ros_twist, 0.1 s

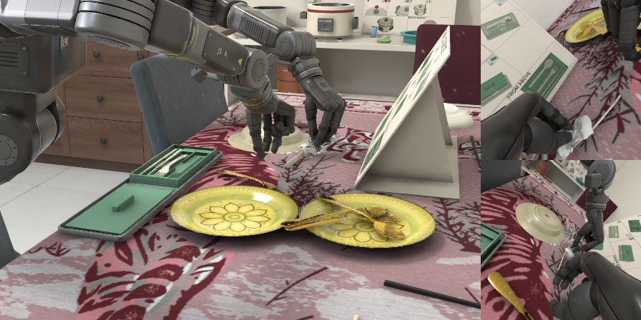R 490 -96 813, 4 8 -100, 47 88 9, 23, tips 15 28 124, 24 66 126, 7 66 126, -10 41 66, -22 39 60. L 609 58 784, -5 -5 -100, -69 73 0, 0, tips 19 -40 126, 25 -51 126, 6 -43 124, -10 -43 56, -22 -42 51. Base. Camera 479 -1302 1197, -3 95 -32, 100 3 -1

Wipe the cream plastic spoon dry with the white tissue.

right_twist: {linear: {x: 0.000, y: 0.000, z: 0.000}, angular: {x: 0.00, y: 0.00, z: 0.00}}
right_gripper: {position: 0.024}
right_thumb: {thumb_x: 0.000, thumb_y: 0.000, thumb_z: 0.000}
right_index: {index_x: 0.000, index_y: 0.000, index_z: 0.000}
right_middle: {middle_x: 0.000, middle_y: 0.000, middle_z: 0.000}
right_ring: {ring_x: 0.000, ring_y: 0.000, ring_z: 0.000}
right_little: {little_x: 0.000, little_y: 0.000, little_z: 0.000}
left_twist: {linear: {x: 0.000, y: 0.000, z: 0.000}, angular: {x: 0.00, y: 0.00, z: 0.00}}
left_gripper: {position: 0.000}
left_thumb: {thumb_x: 0.000, thumb_y: 0.000, thumb_z: 0.000}
left_index: {index_x: 0.000, index_y: 0.000, index_z: 0.000}
left_middle: {middle_x: 0.000, middle_y: 0.000, middle_z: 0.000}
left_ring: {ring_x: 0.000, ring_y: 0.000, ring_z: 0.000}
left_little: {little_x: 0.000, little_y: 0.000, little_z: 0.000}
cmd_vel: {linear: {x: 0.000, y: 0.000}, angular: {z: 0.00}}
